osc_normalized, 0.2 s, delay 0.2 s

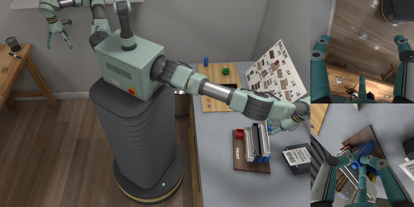R 221 -664 138, -5 40 -91, -59 -75 -30, 11, tips 0 -19 145, 2 1 145, -16 10 146. L 49 606 280, 0 0 -100, 0 -100 0, 142, tips 0 82 147, 71 -41 147, -71 -41 147. Base. Camera -608 -653 1170, 49 42 -77, 58 -81 -7

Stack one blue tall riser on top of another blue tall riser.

[0.000, 0.003, 0.002, 0.000, 0.000, 0.000, 0.84, 0.000, -0.045, 0.019, 0.025, 0.018, 0.013, -0.051, 0.056, 0.025, 0.000, 0.000, 0.000, 0.000, 0.000, 0.000, -1.00, 0.000, 0.000, 0.000, 0.000, 0.000, 0.000, 0.000, 0.000, 0.000, 0.000, 0.000, 0.000]
